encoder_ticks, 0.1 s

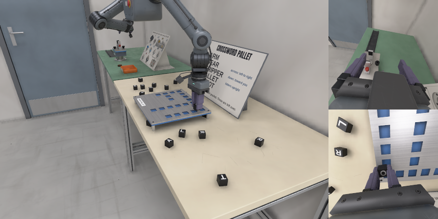R joints 76 121 -126 102 -41 -2 61, 53 -644 915, 0 0 -100, -12 99 0, 24. L joints -65 -9 43 142 38 -48 35, 0 637 1110, 0 91 -42, 100 0 -1, 94. Torso joints 553. Base. Camera -383 -1396 1324, 31 84 -45, 94 -35 -2
2910,3423,617,3205,1578,2031,2742,24,1304,1946,2539,3665,2475,1505,2445,94,553,0,0,2048

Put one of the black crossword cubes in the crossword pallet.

2892,3444,622,3234,1587,2021,2809,16,1293,1949,2550,3681,2468,1486,2454,94,542,0,0,2048
